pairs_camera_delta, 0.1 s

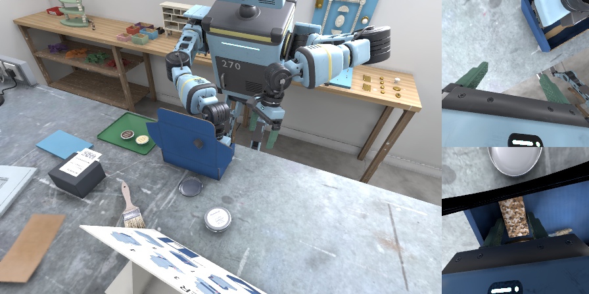R -35 62 922, -9 83 56, -92 -29 28, 51. L 138 -39 855, -16 83 54, -38 -55 74, 110. Base. Camera 698, 2 -73 -69

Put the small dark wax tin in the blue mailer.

R: position x=+1 y=-8 z=-7 grip=+8 | L: position x=+0 y=+0 z=+0 grip=+1 | base forward=+0 left=+0 turn_left=+0.0
